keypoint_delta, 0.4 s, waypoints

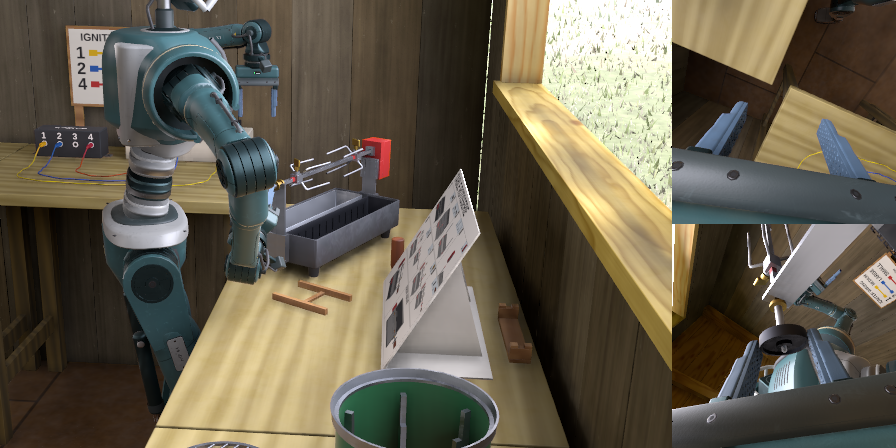R -145 507 1741, 8 -42 90, -60 70 38, 50. L -200 441 2296, 0 100 0, -99 0 -13, 76. Base. Camera 705, 1 31 95, 100 -2 0

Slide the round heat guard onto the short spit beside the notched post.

R503500505494506503506492495 L500500500 B500500500
